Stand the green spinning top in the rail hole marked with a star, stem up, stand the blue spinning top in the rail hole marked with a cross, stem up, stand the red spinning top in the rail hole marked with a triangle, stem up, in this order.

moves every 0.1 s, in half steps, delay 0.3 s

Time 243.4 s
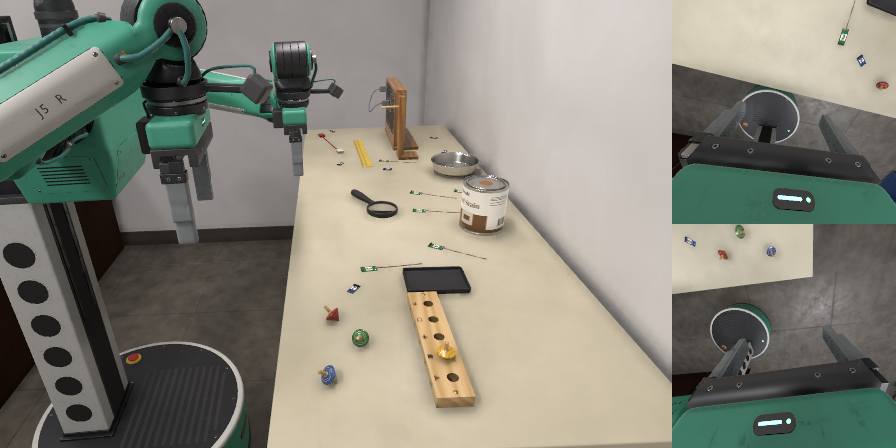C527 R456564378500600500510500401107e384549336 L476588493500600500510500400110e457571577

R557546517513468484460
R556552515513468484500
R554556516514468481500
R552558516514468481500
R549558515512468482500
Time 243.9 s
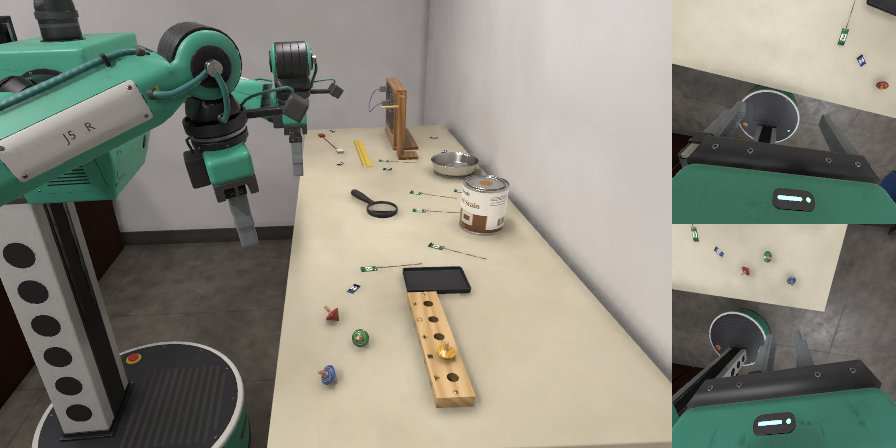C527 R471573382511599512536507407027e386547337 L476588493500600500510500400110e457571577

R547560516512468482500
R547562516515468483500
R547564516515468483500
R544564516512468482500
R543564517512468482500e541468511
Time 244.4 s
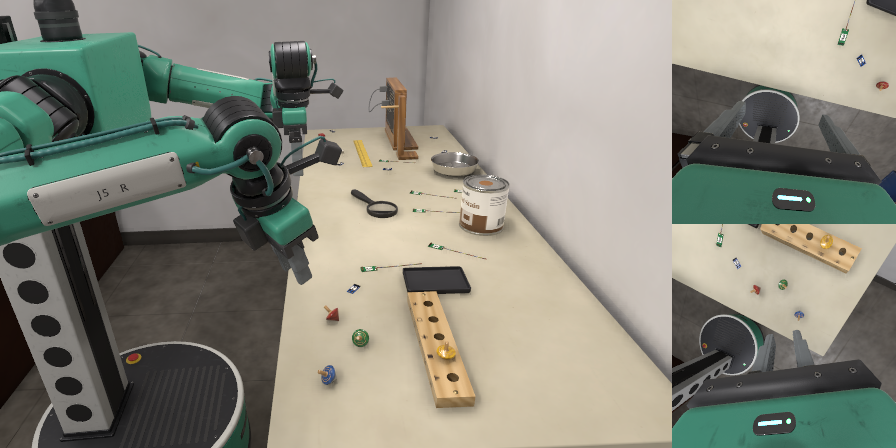C527 R485590386519594528564510423027e388546337 L476588493500600500510500400110e457571577

R541566518514468481500e554454516
R541564518514468481500e568452522
R537564519512468482500e577460528
R532564522512470485500e578478529
R523550520510476486500e563492525
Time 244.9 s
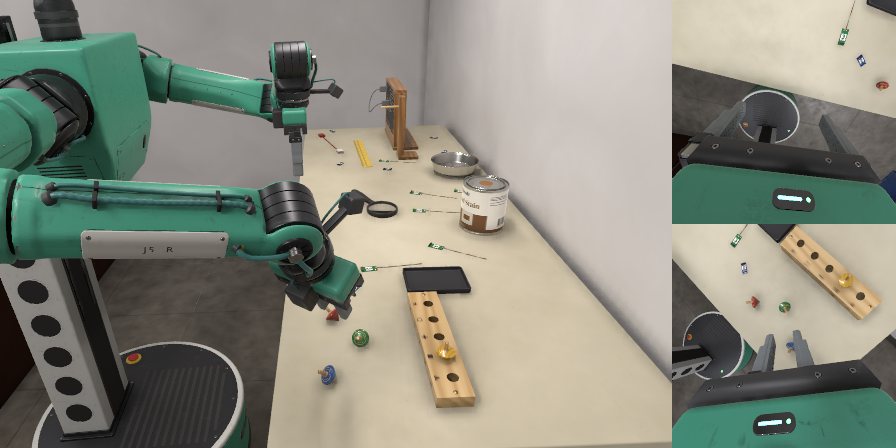C527 R498609391521586547585507448027e398539339 L476588493500600500510500400110e457571577

R513532520507482488500e548496521
R503514512504490492500e528498513
R499502506e514498507
R497498502500500500500e507502503
hold
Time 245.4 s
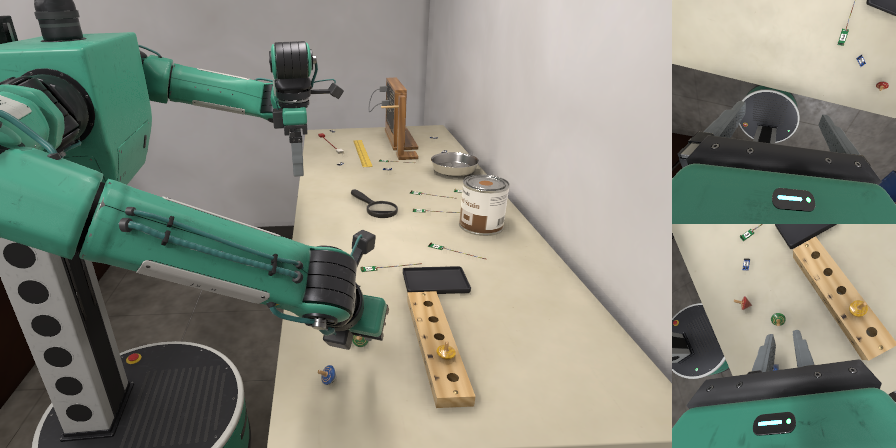C527 R505622396519579559595500470027e415533345 L476588493500600500510500400110e457571577

hold
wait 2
R497494502
R496494501
R496494501
R497496502
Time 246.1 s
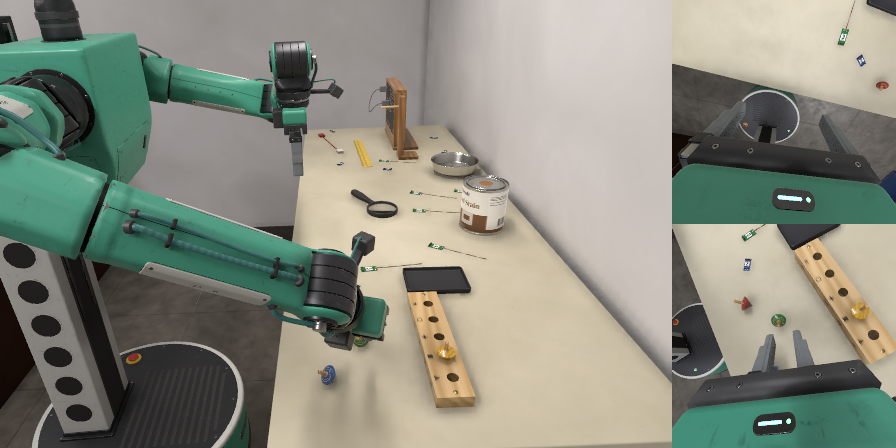C527 R505622396519578559595500470027e416533345 L476588493500600500510500400110e457571577

hold
hold
R497508514
R495520525
R497530531498500501500
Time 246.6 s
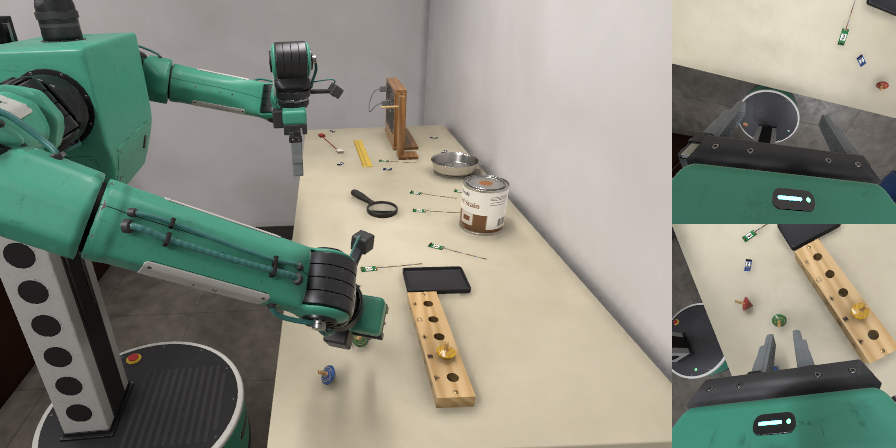C527 R505622396519578559595500470027e415533345 L476588493500600500510500400110e457571577

R500534532
R499532527e534498518
R499526520499502498500e532490519
R500518514e530488519
R501510512e526492516
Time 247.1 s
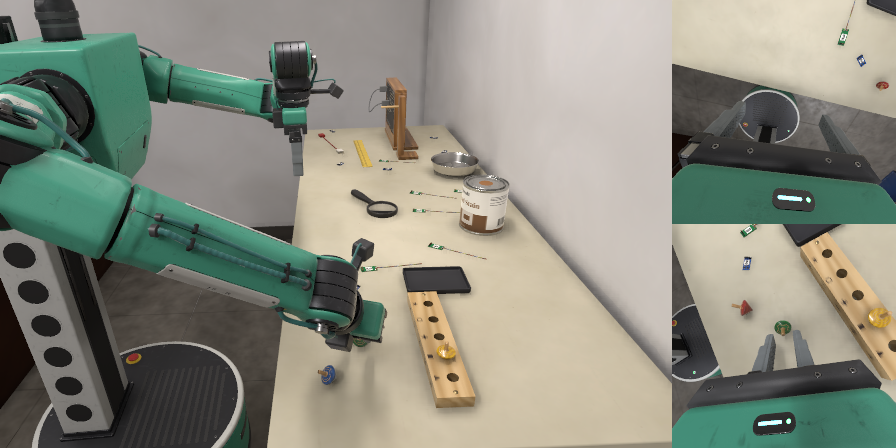C527 R505630403518579559595501470027e420534348 L476588493500600500510500400110e457571577

R500504507
hold
hold
R497496499500500500473
hold
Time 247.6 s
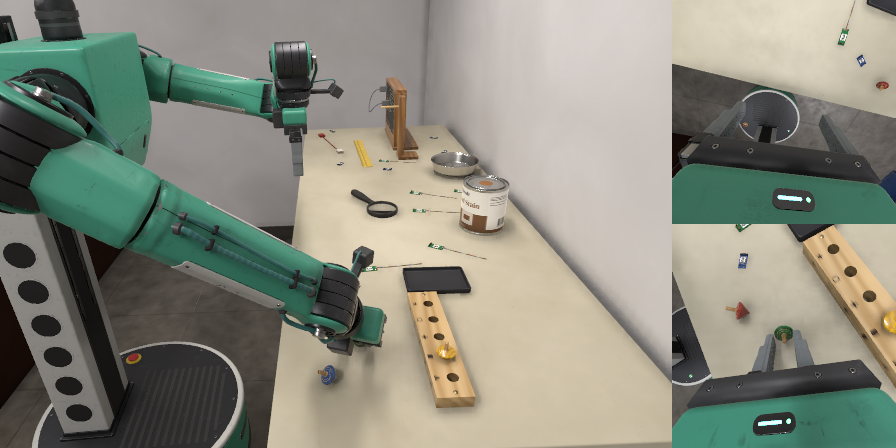C527 R505634406519579559595500469027e426531351 L476588493500600500510500400110e457571577

hold
hold
hold
hold
R497478499496500501500
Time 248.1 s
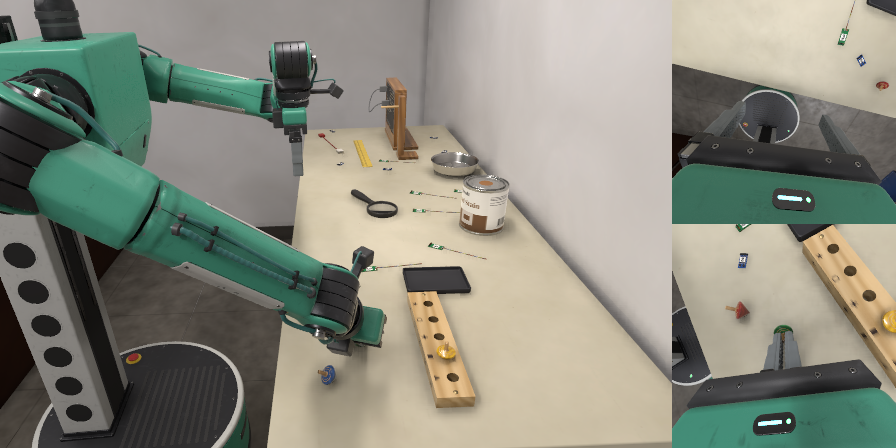C527 R505634405519579559595500469005e426531351 L476588493500600500510500400110e457571577

R495460496489500502500
R493454490480498506500
R492460484472498509500
R491466480466500511500
R490472478466500511500
R492476477466500511500
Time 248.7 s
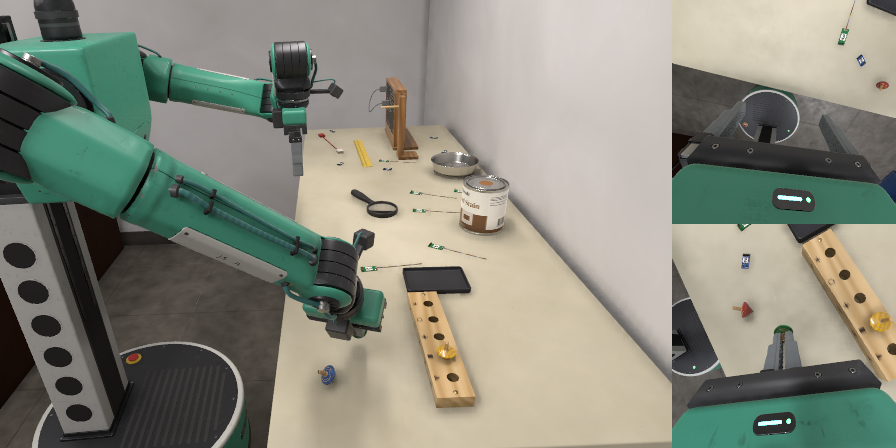C527 R505627404516585551595500470005e425524352 L476588493500600500510500400110e457571577

R489480476466500511500e531444554
R489484476465500509500e528458549
R490486478465500509500e529468546
R490486478466500511500e530472545
R490486478466500511500e529478543
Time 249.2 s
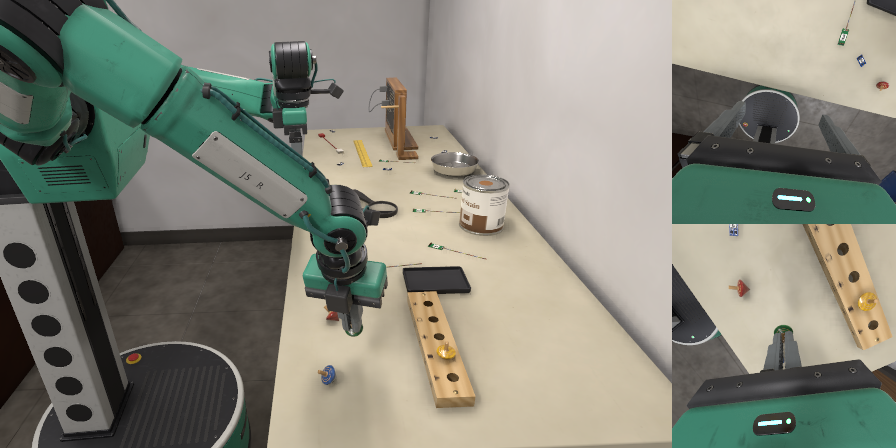C527 R502621397507597522595500470005e432505364 L476588493500600500510500400110e457571577

R488488479466500511500e529484543
R489488481466500511500e529490539
R492488484472500509500e525496529
R495490489482500505500e517500522
R497494495489500502500e512502514
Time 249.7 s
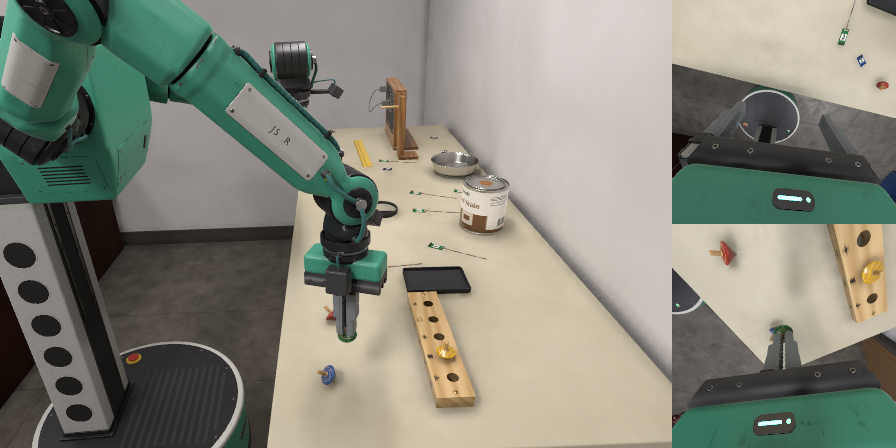C527 R500618391497599490595500470005e438497376 L476588493500600500510500400110e457571577

hold
hold
hold
R498498501
hold
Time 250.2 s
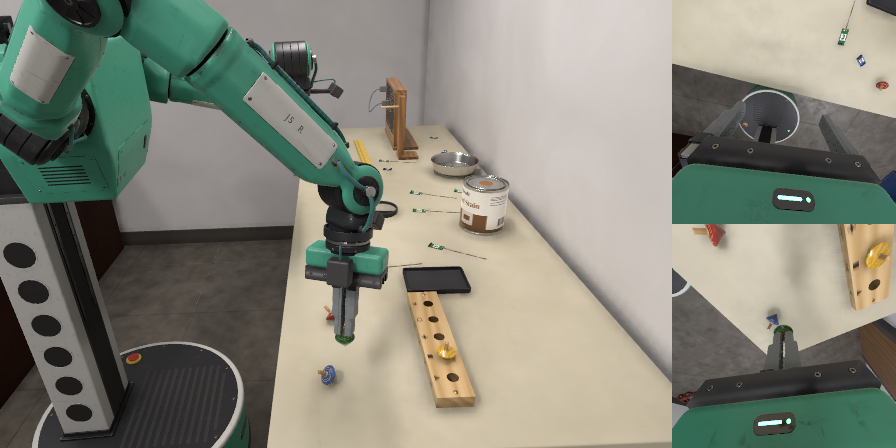C527 R500617389494597478595500470005e441496380 L476588493500600500510500400110e457571577

hold
R498500501
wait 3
B502502500
B509510500
B518520500
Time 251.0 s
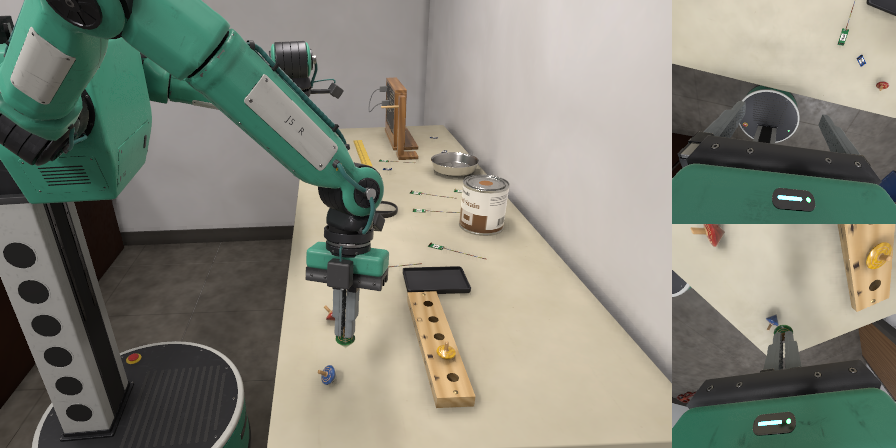C527 R500617389494597478595500470005e441496380 L476588493500600500510500400110e457571577

B527529500
B534537500
B539543500
B541545500
B540544500
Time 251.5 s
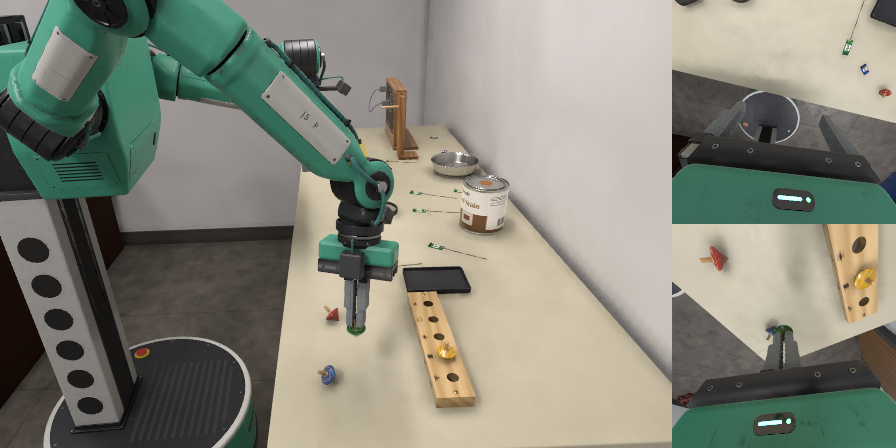C527 R506617397494597479595499470005e448496389 L482588502501600500510500400110e463571586

B537541500
B533536501
B526529501
B517519500
B508508500
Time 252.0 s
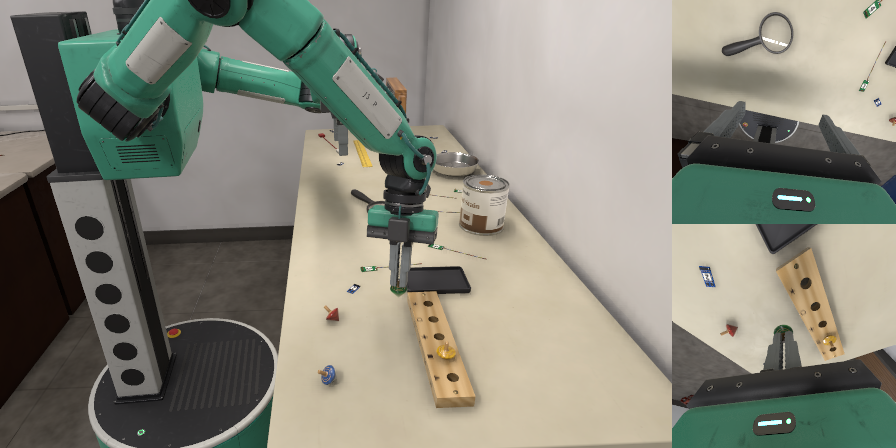C527 R525617422493597478595500470005e466496414 L501588527500600499510499400110e482571610

hold
hold
hold
hold
hold
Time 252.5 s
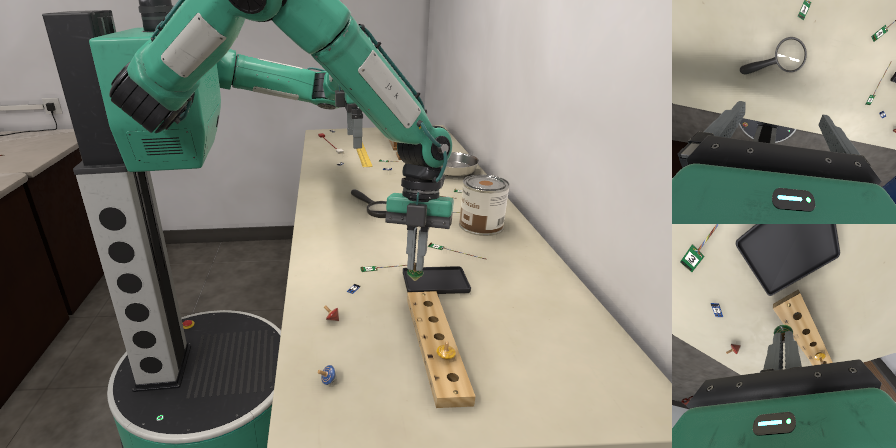C527 R532617432494597478595499470005e473496423 L508588537500600499510499400110e489571620

hold
hold
R510510493e509526489
R521522488e513548477
R522532485e514556474
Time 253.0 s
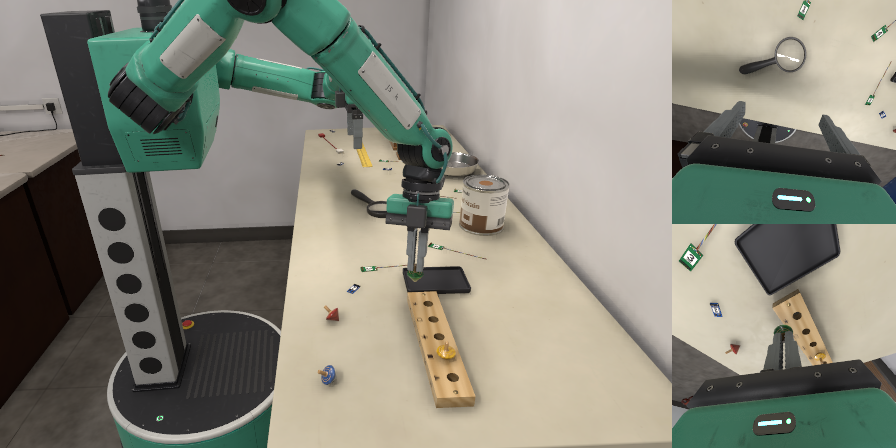C527 R532617432494597478595500470005e474496423 L508588537500600499510499400110e489571620

R518534488e514554478
R512532492
R508528497
R503520501
R500514500
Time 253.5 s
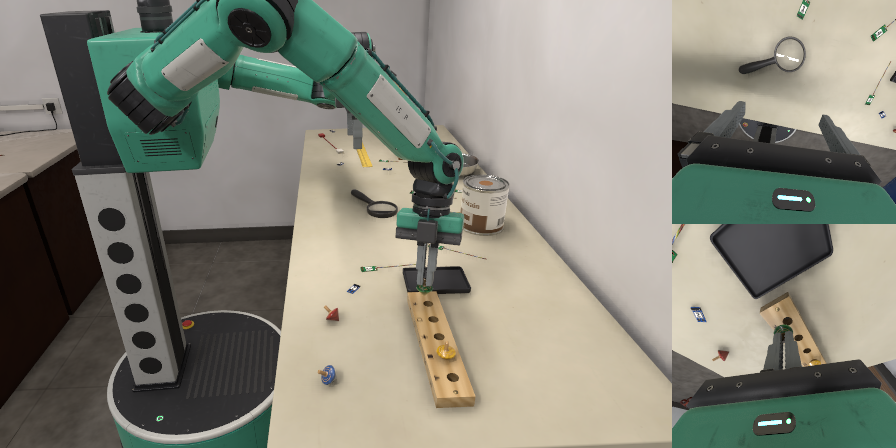C527 R537624428493597478595500470005e475506418 L508588536500600500510500400110e489571620

R498506501
hold
hold
R497502502501500502521
R497500502
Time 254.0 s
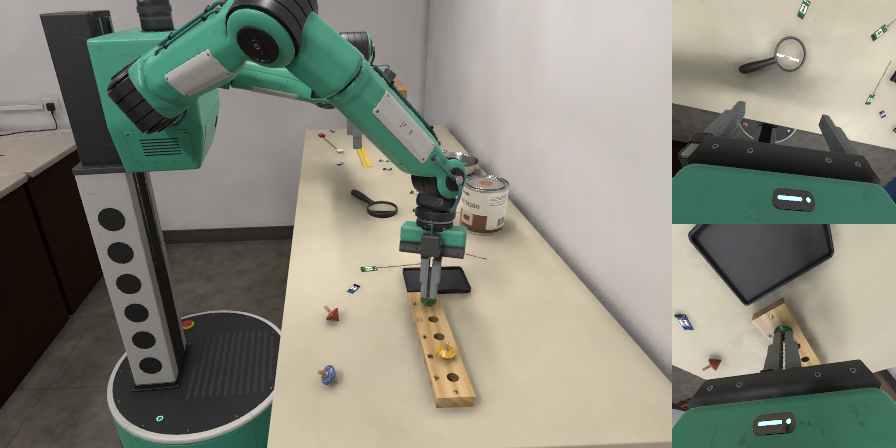C527 R538629428494597478595499470005e478510418 L508588537501600500510499400110e489571620

hold
hold
hold
hold
hold
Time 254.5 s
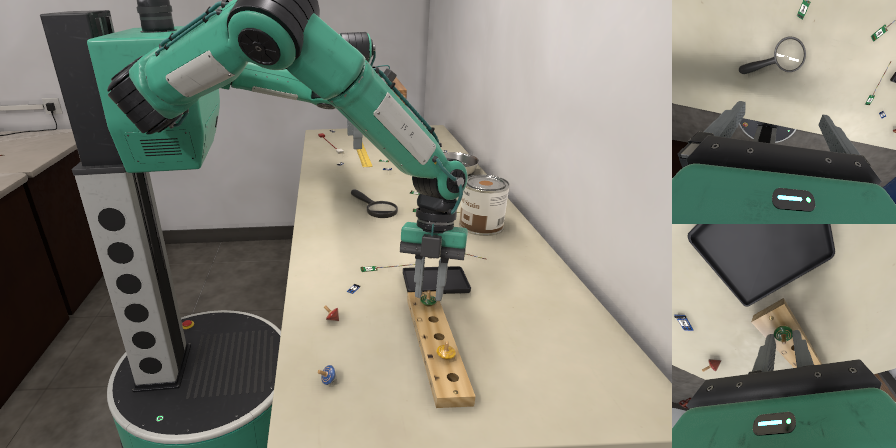C527 R538630428493597478595500470026e478510418 L508588536500600500510500400110e489571620

hold
hold
hold
R497496502
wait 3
R489472498
R478448488501502497500
R455440470509510492500 L497498502
R434450453517520486500
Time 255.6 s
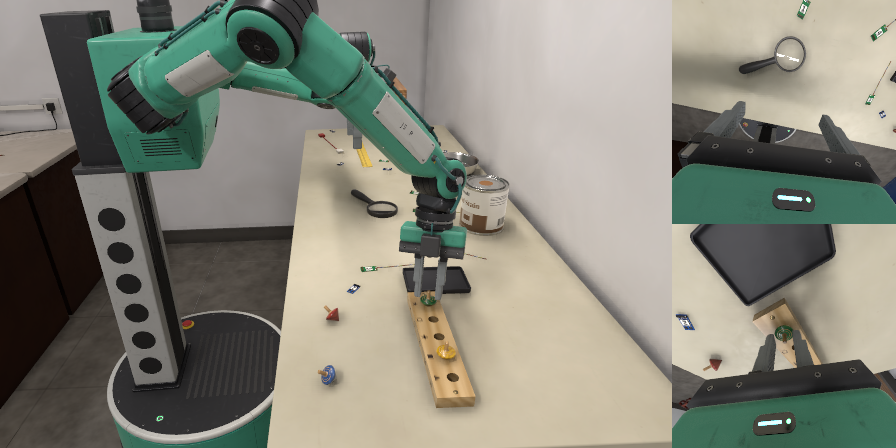C527 R538629428493597478595500470026e478510418 L508588537500600500510500400110e489571620

R426466444521526481500e377500407
R426478444521526481500e371516413
R428486447521526481500e377516431
R429492449519526482500e397492461
R432494449519524482500e408484478
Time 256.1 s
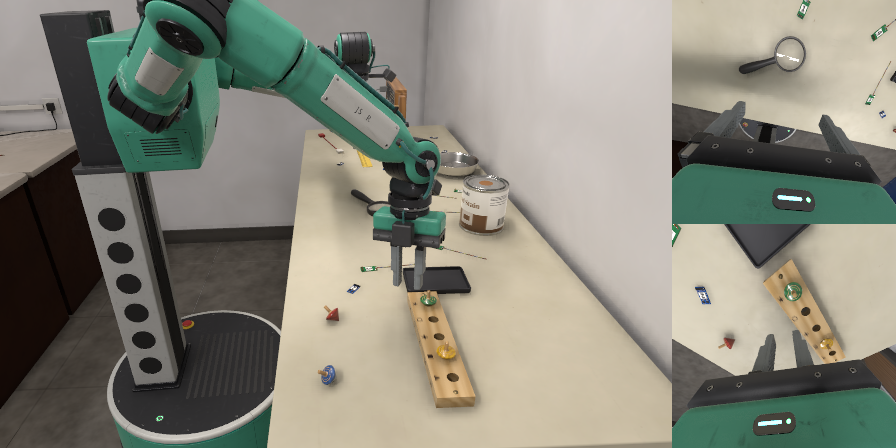C527 R525617418501599489591494458026e454505401 L508588536500600500510499400110e489571620

R437496449518524483500e411488483
R435500447519524482500e413494486
R434504445519526482500e417494491
R433508446519526482500e417502491
R437510449521526481500e416516489
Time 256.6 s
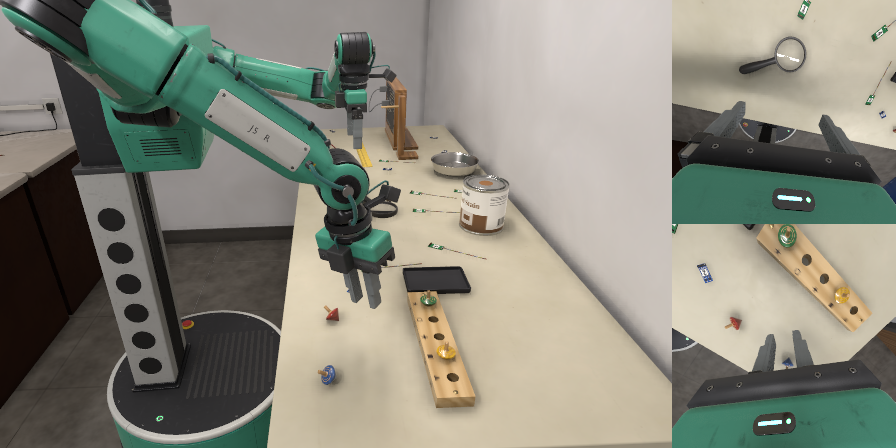C527 R508615405519598506577489437026e424504390 L508588537500600499510499400110e489572620

R440510451521526481500
R444516453519526482500
R452520460519526482500
R462526468521526481500
R477526480518522483500
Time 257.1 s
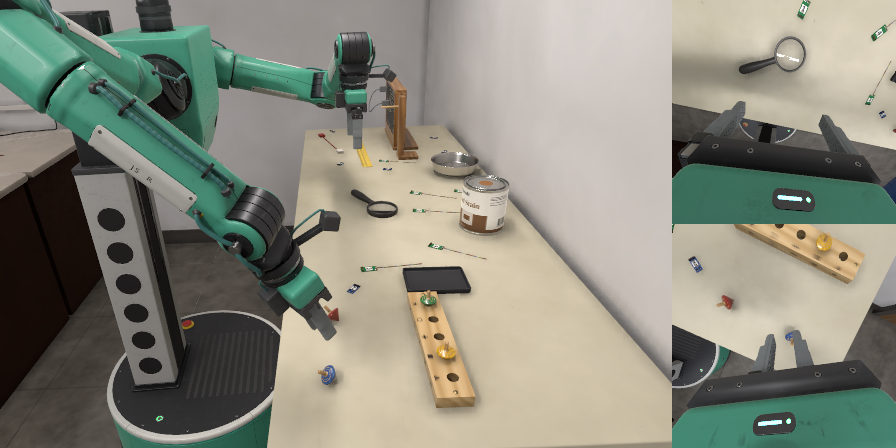C527 R491618391539590518558492419026e400505388 L508588537500600499510499400110e489572620

R492524491514516488500e467554491
R499514498508510494500e486538493
hold
R497498502
hold
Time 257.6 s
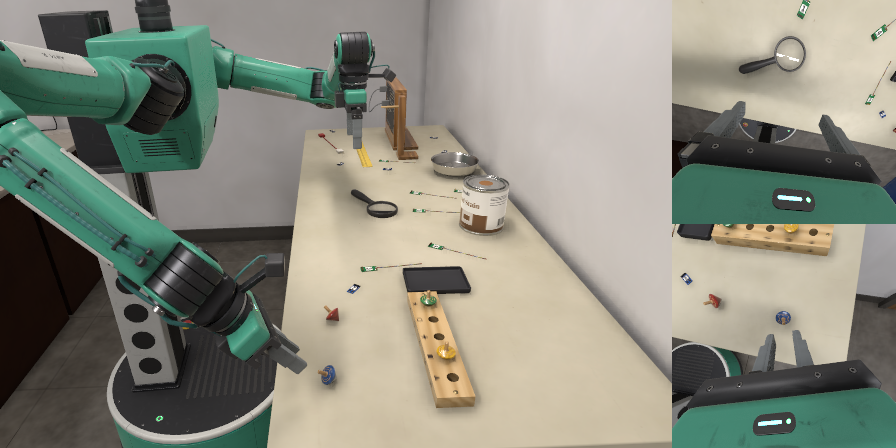C527 R484624383557579523538499408026e383520385 L508588537500600500510499400110e489572620

R498498501
R511506505
R526520514500498500500e523530487
R532528519500496500500
R531530518
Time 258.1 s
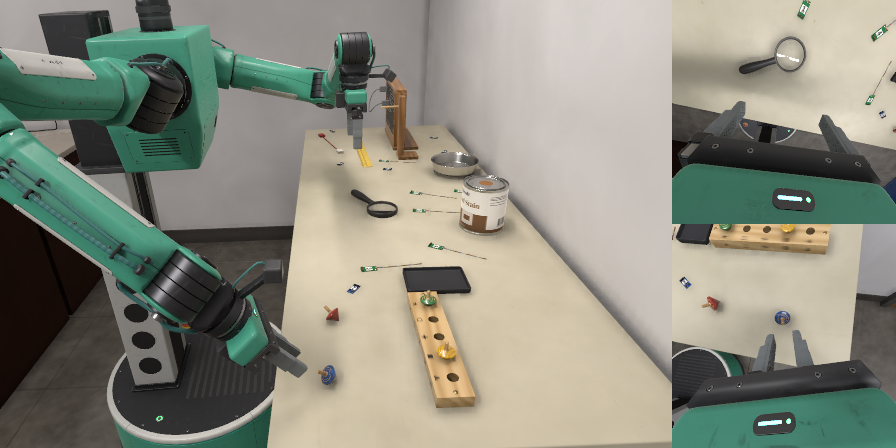C527 R484625383558578523537500407026e382521385 L508588537500600500510499400110e489571620

R522526512
R516520509
R506510506
hold
hold
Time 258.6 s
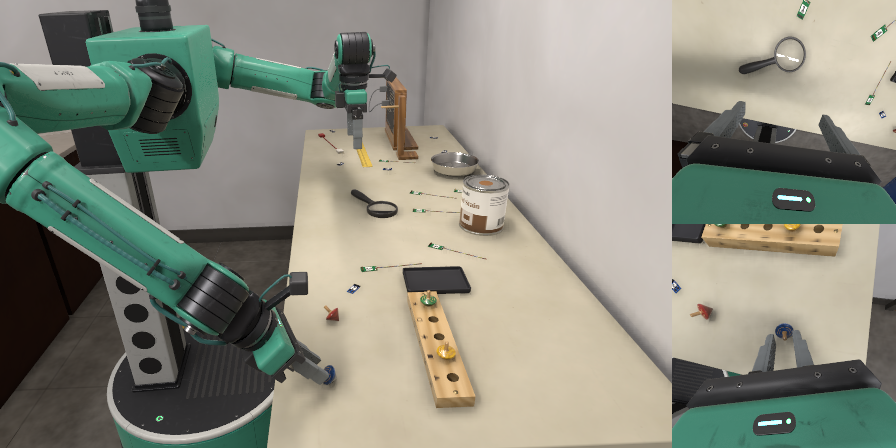C527 R492632386557578524538500408026e389528382 L508588537500600500510500400110e489571620

R498496501499500498474
hold
hold
hold
hold
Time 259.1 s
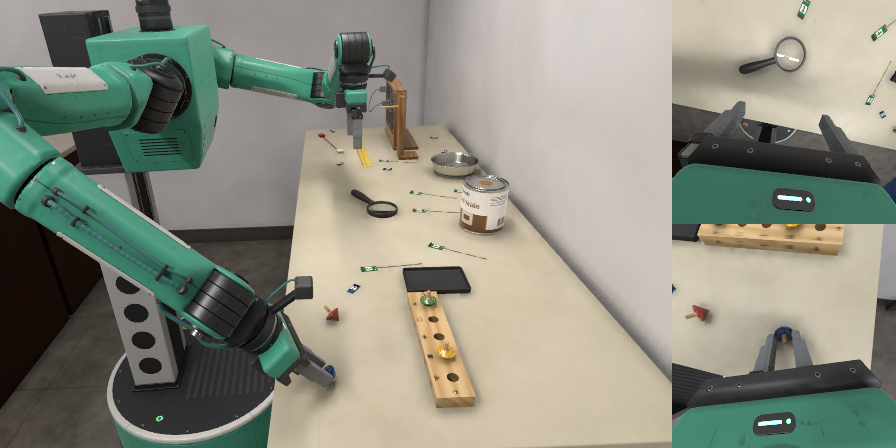C527 R493634387557578524538500408014e391529382 L508588537500600500510500400110e489571620

hold
R502474503499500503500
R508450504499500506500
R521440510496504515500e526454507
R536442514495506525500e549454505
R547452516492508532500e567466503
